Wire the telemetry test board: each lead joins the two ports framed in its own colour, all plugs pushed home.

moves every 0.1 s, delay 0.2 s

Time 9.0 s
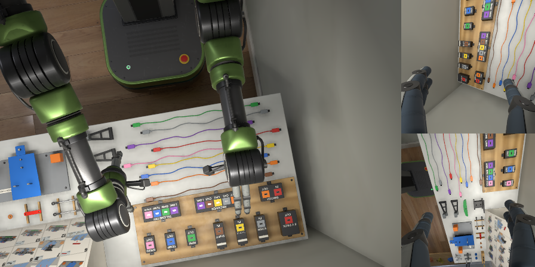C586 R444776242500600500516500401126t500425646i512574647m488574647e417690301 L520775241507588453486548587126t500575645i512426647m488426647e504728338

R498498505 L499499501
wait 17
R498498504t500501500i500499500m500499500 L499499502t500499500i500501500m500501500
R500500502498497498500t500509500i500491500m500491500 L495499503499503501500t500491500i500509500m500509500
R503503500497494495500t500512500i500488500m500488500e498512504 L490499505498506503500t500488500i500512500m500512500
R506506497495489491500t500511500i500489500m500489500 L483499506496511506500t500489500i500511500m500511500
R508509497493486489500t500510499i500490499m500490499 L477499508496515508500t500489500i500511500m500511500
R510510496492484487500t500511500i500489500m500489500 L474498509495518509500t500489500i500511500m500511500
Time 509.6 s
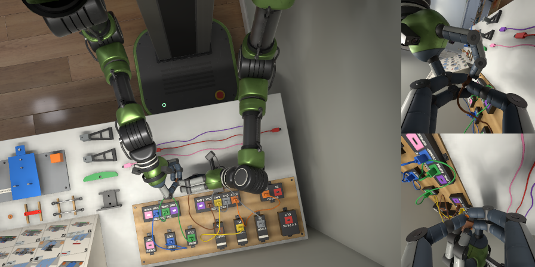C586 R478819241549582471507529595004t500489629i512508629m488512630e423801352 L479816239404523484519595524000t500506626i512489632m488500626e535798330

Rt500507495m500492497 Li500526480
Ri500498499
Rt500507496
Rt500503498i500499500m500496499 Lt500482487i500527478m500510493
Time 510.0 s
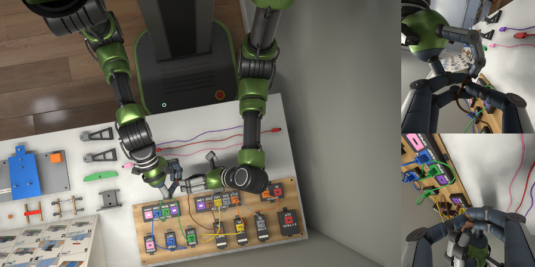C586 R478819241549582471507529595003t500490628i512508629m488512630e423801352 L479816239404523484519595524000t500504625i512489632m488502625e535798330

Rt500500501i500501500m500499500
Rt500498500i500502500m500501500
Rt500497500i500503500m500503500
Rt500496499i500504500m500504500 Lt500482488i500527477
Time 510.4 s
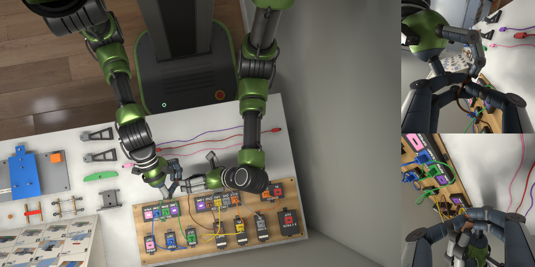C586 R478819241549582471507529595004t500489629i512508629m488512630e423801352 L479816239404523484519595524000t500504625i512489633m488503625e535798330

Rt500493500i500508501m500507500
Rt500493501m500505501 Li500528476
Rt500496501i500506502m500502501
Li500529475
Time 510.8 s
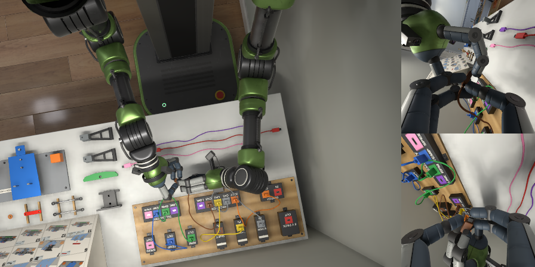C586 R478820241549582471507529595015t500483628i512513629m488517630e423801352 L479816240404523484519595524000t500504626i512488633m488502625e535798330

Ri500502501
R498498502500501500500
R495496504501503499500 Lt500482488i500529473m500511492
R489492508503507499500 L501499500499501500500
R482487514506512498500 L503499498497502498500
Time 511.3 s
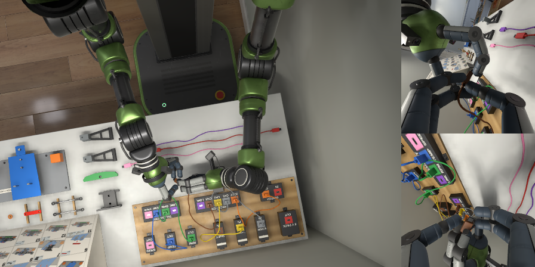C586 R478820241549582471508529595020t500481629i512518630m488518631e423801352 L479816239404523484519595524000t500504626i512488633m488502625e535798330

R482485515510515496500t500502499i500499499m500499499 L508499493494505496500
R489486512513515495500t500508496i500494497m500494497 L513499486491508493500
R500488505516512493500t500502499i500498499m500498499 L517498480488511491500t500479480i500526482
R510491500519509491500t500508496i500494498m500493498 L520498476486513489500
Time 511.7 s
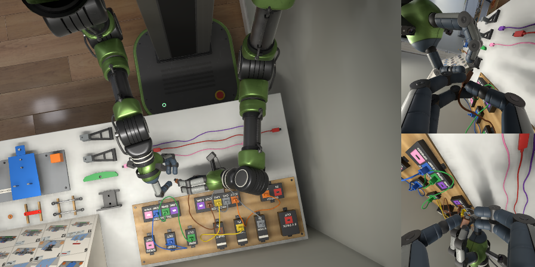C586 R473816244548583470519523595020t500481629i512518630m488518631e422801355 L480816239404524486521596521000t500504627i512489633m488503626e535798328

R515493497520508490500t500498503i500500502m500500502 L521498476485514488500
R518494496521507490500t500503499i500497500m500497500 L521498476484514488500
R519493496521507490500t500497503i500502502m500502502 L520497477484514489500
R519493496521506489500 L520497477484514489500
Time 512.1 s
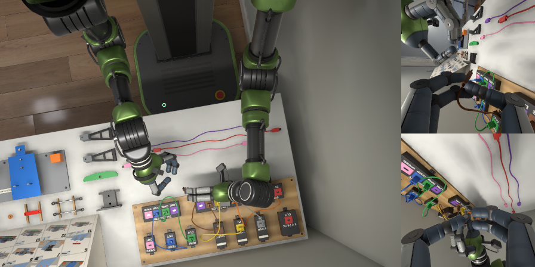C586 R475813245552583481533501595009t500487626i512513629m488513629e425802347 L486816231406534495533594502000t500504626i512488633m488503626e536794319

R519494496521506489500 L520497477484514488500
R519495496521507489500 L521497476484514488500
R519494496521507490500 L520498477484514488500
R518494496520507490500 L520498477484513488500
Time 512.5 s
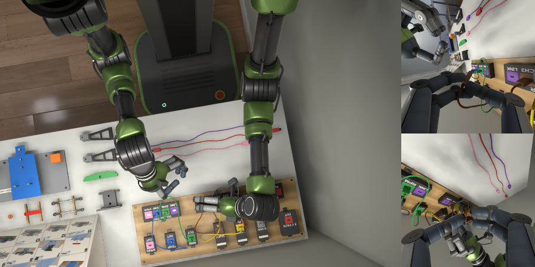C586 R481811244562579496538474589013t500485629i512515630m488514631e429802334 L493816223411546503544587479000t500504626i512488633m488503626e536790311

R518494496520507490500 L520498477484513488500
R518495497520507489500 L520497477484513489500
R519495497521507489500 L520497477485514489500
R519495496521507489500 L520497477485514489500
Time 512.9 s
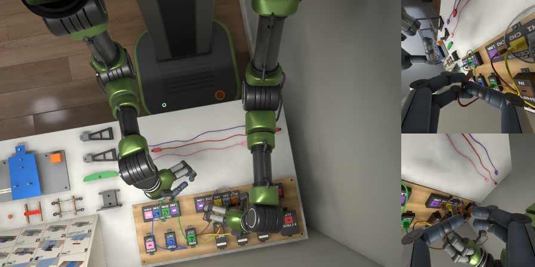C586 R488809243571570509541449576013t500485629i512515630m488514631e433801324 L501816215419559508550575456000t500504626i512488633m488503626e537785304

R518495496521507489500 L520497477484514488500
R518495496520507489500 L520498478484513488500
R517495497518506490500 L517498481486511490500
R514496498515505492500 L512498487490508493500
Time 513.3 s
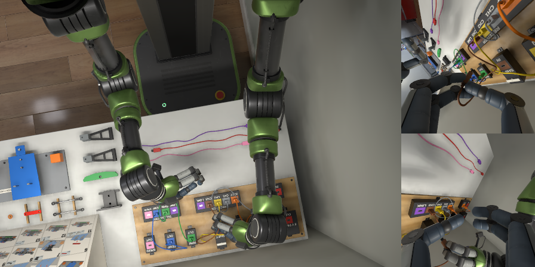C586 R495808241580557519538427557013t500485629i512515631m488515631e435800316 L508815207429570509550559436000t500504626i512488633m488503626e537781299

R510497499511503495500 L507498493494505496500t500480482i500527480
hold
L501499499498501499500
hold
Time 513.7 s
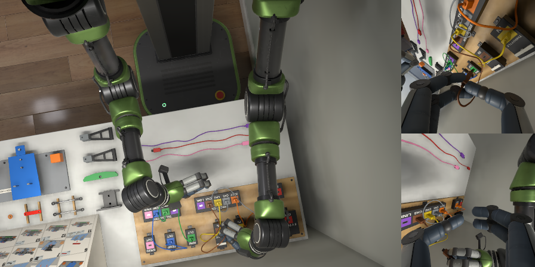C586 R500806240586545523534415539013t500485629i512515631m488515631e436798312 L513815202437578507547545424000t500504626i512488633m488503626e538779297

L500499501
hold
hold
hold
